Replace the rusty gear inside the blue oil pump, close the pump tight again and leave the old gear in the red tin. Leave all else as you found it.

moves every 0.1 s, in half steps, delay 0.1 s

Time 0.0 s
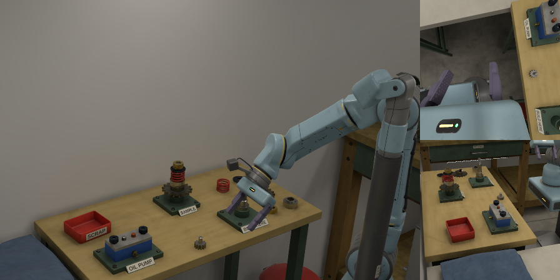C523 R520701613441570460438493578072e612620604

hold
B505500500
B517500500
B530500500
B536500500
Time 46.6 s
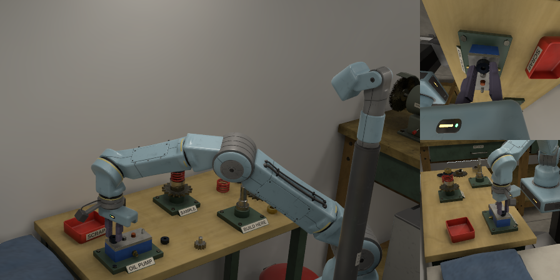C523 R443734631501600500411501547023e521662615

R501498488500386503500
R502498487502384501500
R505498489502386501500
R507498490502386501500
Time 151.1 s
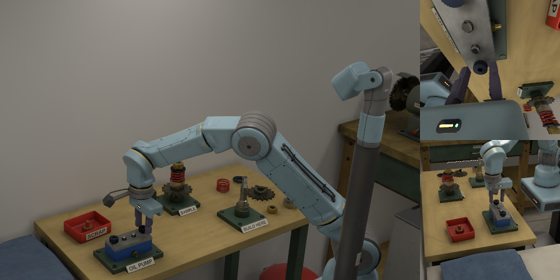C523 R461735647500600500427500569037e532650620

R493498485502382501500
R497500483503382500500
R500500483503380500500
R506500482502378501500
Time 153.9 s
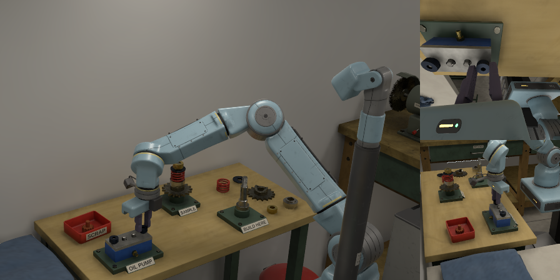C523 R466735646500600500563500578024e541655661

R506500492498588499500
R504500491500604500500
R503500490499604502500
R501500488497604500500
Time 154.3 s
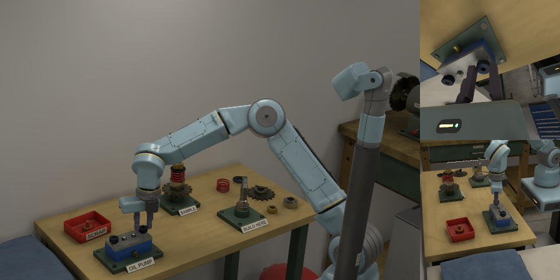C523 R467735645500600500596500528024e542652655

R498500489497604500500
R495500489500606500500
R493500490500604500500
R490500490500608500500
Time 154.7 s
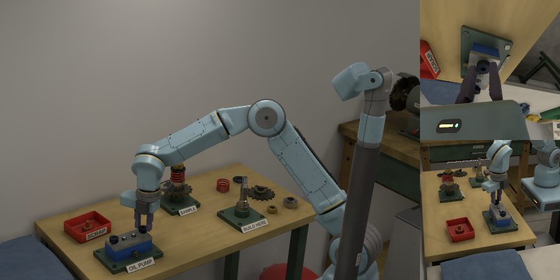C523 R467735643500600500588500452024e541649649

R489500492497608500500
R488500493497610500500
R485500497497608500500
R486500499498612499500
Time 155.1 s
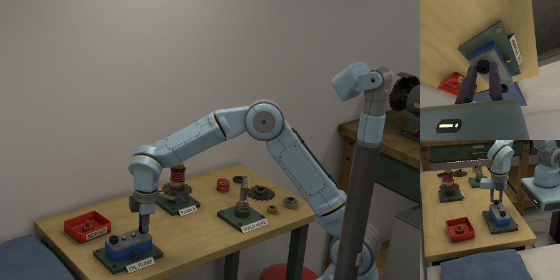C523 R465735641500600500525500403024e539647641

R486500502498612499500
R486500505499612502500
R487500508499614502500
R489500509499614502500
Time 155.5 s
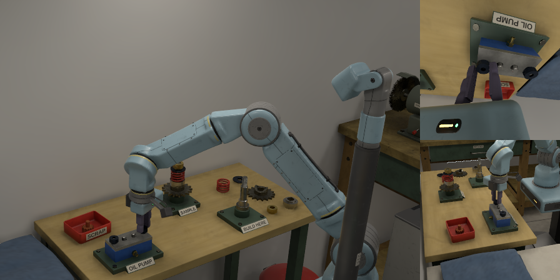C523 R463735641500600500445500417024e537648634

R491500513499616502500
R492500514497616500500
R497500515497620500500
R499502514500620500500
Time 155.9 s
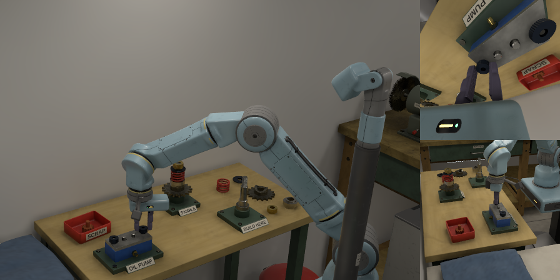C523 R461735643500600500401500490024e534648628

R502502514500618500500e494502478
R505502514498620499500
R509502511498622499500
R510502510498620499500
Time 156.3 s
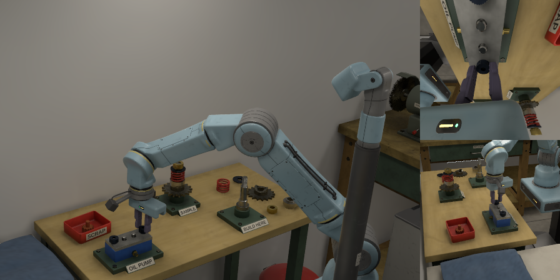C523 R462735646500600500429500571024e533649623

R511502505498620499500
R512502504498618499500
R513502499498618499500
R512502497498620499500
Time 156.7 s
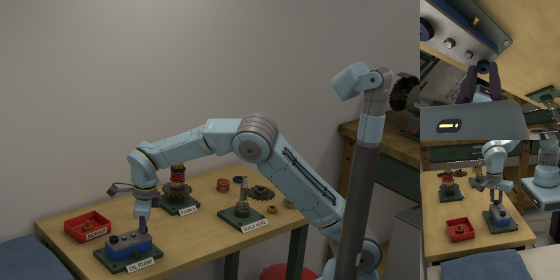C523 R464734647500600500512500599024e532649615

R510502497498596499513
R506502499498548499500
R500502503500498500500e494504491
R497500508500452500500e498502506
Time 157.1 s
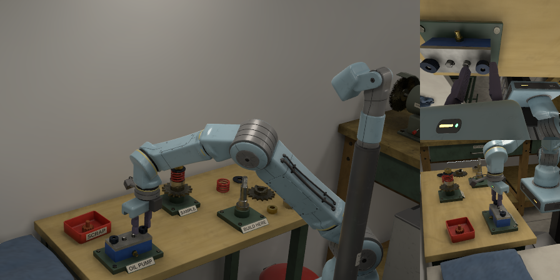C523 R466735646500600500562500579037e531651608

R495500511500426500500
R492500511502408501500
R486498502502394501500
R484498495500386500500
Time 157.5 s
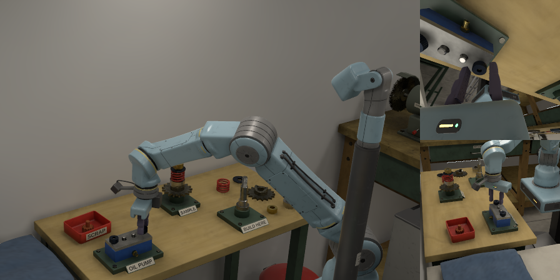C523 R464735648500600500508500600037e531650612

R482500494500380500500
R483500493502380501500
R488500489502384501500
R491498486502380501500
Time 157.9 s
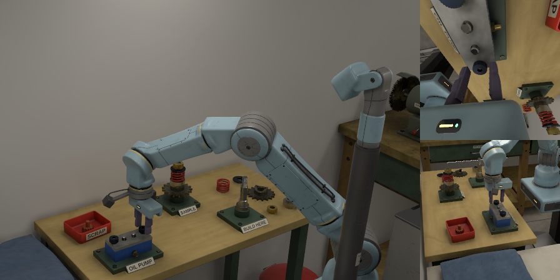C523 R461735647500600500427500569037e531650620

R493500485502382501500
R497500483503382500500
R500500483501384498500
R505500484500382500500
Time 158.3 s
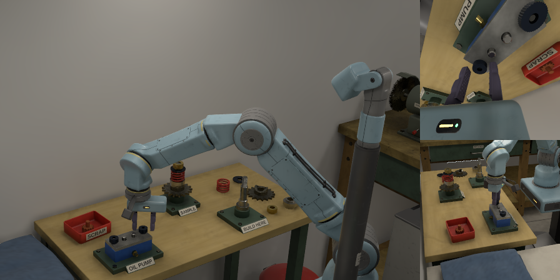C523 R460735643500600500401500487037e533649626

R509500484502378501500
R512498487502382501500
R514500488502384501500
R516500495502386501500
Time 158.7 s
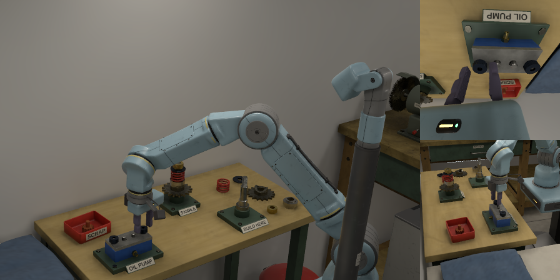C523 R462735640500600500449500414037e535648632

R517500497503388500500
R516500502503388500500
R515500503500390500500
R515500506500394500500
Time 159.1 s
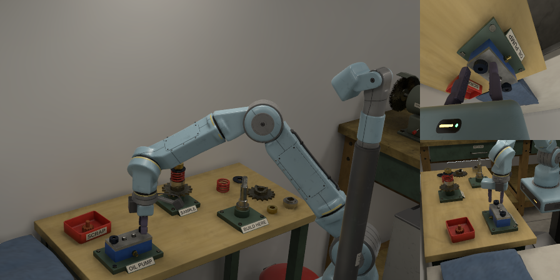C523 R465735640500600500530500405037e538647638

R513500509503392500500
R511500513502392501500
R507500515500394500500
R504500515500394500500
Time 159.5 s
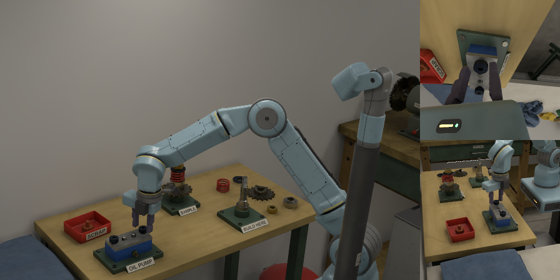C523 R468735642500600500590500456037e541647645

R502500514502396501500
R499500514502398501500
R495500514501396498500
R490502510501396498500e495526538
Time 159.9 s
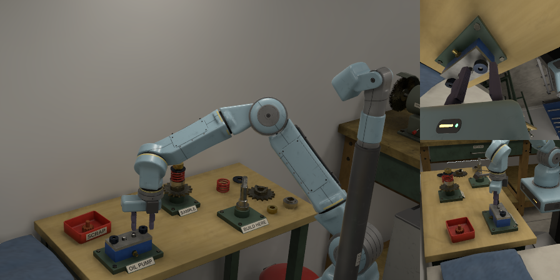C523 R468735645500600500594500533037e543649652

R488500506500404500463e495536551
R490500503500442500500e496528539
R494500501500478500500
hold
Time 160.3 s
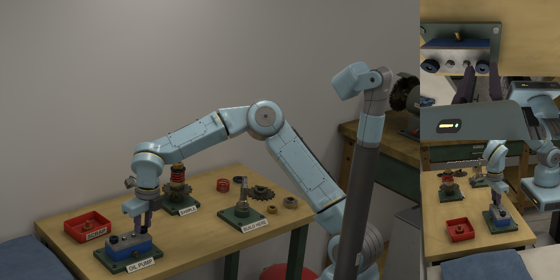C523 R466735647500600500563500578025e541655661

hold
hold
hold
R504502495500544500500e502482474
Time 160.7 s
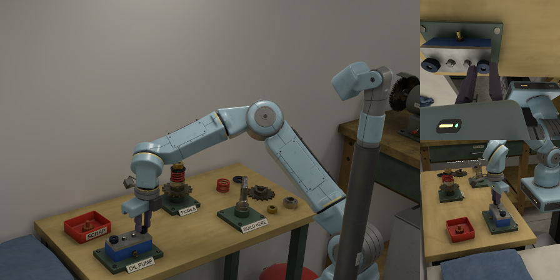C523 R466735647500600500562500578023e541656661

R506502492500588500500
R505502489498604499500
R504502488497604500500
R501502488499604502500
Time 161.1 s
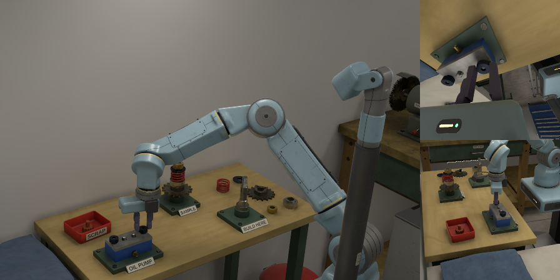C523 R467735645500600500596500529023e541652656

R498502489500606500500
R497502488499606502500
R494502488499608502500
R490502490497608500500
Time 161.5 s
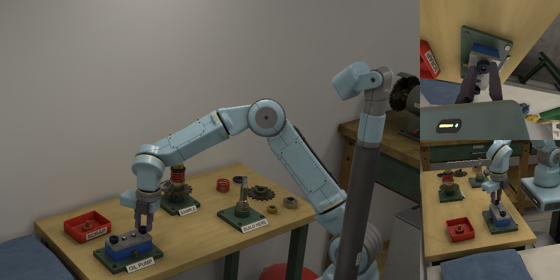C523 R467735643500600500588500452023e541649649

R489502492498608499500
R486502492498610499500
R485502497499610502500
R484502498499612502500
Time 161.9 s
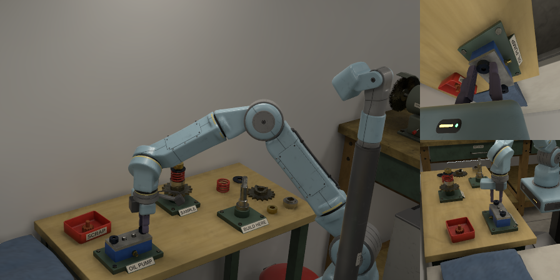C523 R465735641500600500525500403023e539647642

R483502503497612500500
R484502505497612500500
R485502507499614502500
R487502511499614502500
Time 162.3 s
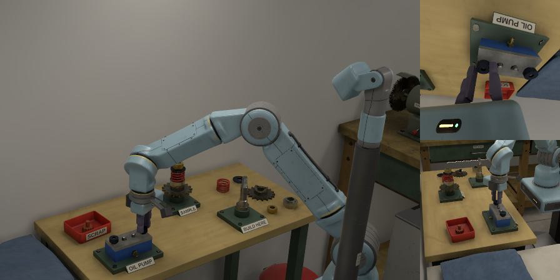C523 R463735641501600500444500417023e536648635

R489502512499614502500
R492502514499616502500
R495502516497618500500
R498502516497622500500
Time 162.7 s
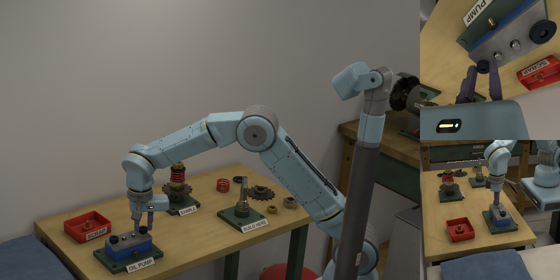C523 R461735643500600500400500499023e534648627

R501502516500622500500
R505502514500622500500
R508502513498620499500
R510504510498622499500
